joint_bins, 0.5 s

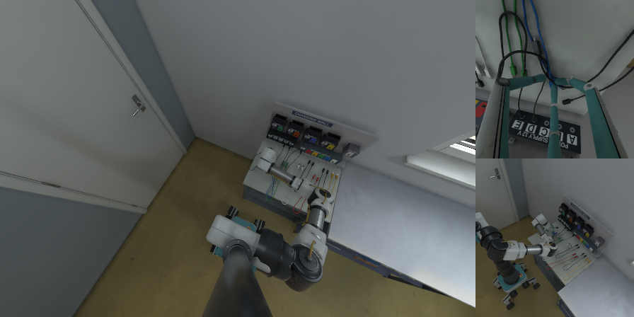R joints 58 19 -91 94 35 -86 12, 606 -8 808, 37 -14 -92, 36 93 0, 16, tips 0 -27 199, 6 4 202, -8 3 200. Torso joints 429. Base. Camera 39 20 1932, 38 18 -91, 41 -91 0

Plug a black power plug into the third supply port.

136 129 126 114 136 154 85 18 128 128 128 128 128 128 128 128 128 128 128 128 128
